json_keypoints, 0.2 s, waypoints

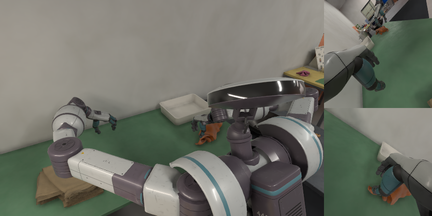R 605 -282 117, 7 0 -100, 99 -8 7, 45, tips 22 26 153, 30 91 155, 6 91 154. L 882 234 146, 14 -17 -98, 17 98 -14, 70, tips 21 -13 153, 30 -103 155, 5 -103 154. Base. Camera -187 492 962, 72 -45 -53, -51 -86 3
{"right": {"points": [596.1, -282.1, 237.2, 572.6, -279.8, 115.1, 637.2, -285.0, 119.9], "thumb": [21.6, 25.7, 153.4], "index": [29.6, 91.0, 154.6], "middle": [5.9, 91.3, 154.2]}, "left": {"points": [865.4, 253.5, 263.5, 889.9, 277.4, 140.1, 874.8, 189.8, 152.8], "thumb": [21.0, -12.8, 153.5], "index": [29.9, -102.9, 154.7], "middle": [5.4, -103.0, 154.5]}, "base": [0.0, 0.0, 0.000]}

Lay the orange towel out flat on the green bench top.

{"right": {"points": [592.2, -288.2, 218.6, 569.2, -285.9, 96.6, 632.9, -291.1, 101.3], "thumb": [21.5, 25.8, 153.3], "index": [29.6, 90.2, 154.7], "middle": [5.9, 90.8, 154.2]}, "left": {"points": [865.4, 252.9, 263.3, 889.9, 277.2, 139.7, 874.7, 188.9, 152.6], "thumb": [20.9, -12.8, 153.5], "index": [30.3, -103.0, 155.3], "middle": [5.3, -103.1, 154.5]}, "base": [-0.1, 0.1, 0.000]}
